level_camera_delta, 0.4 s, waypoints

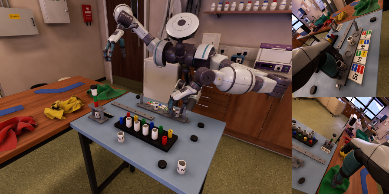R -188 223 1037, 0 100 0, -59 0 -81, 119, tips 21 -14 152, 30 130 154, 6 130 155. L 188 479 776, -1 100 0, 99 1 16, 21, tips 22 -37 153, 33 -80 154, 9 -77 155. Camera 1374, 0 45 90, 100 -1 0

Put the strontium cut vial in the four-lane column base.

R500500500 L500500500500500500506t500504500i500497500m500496500
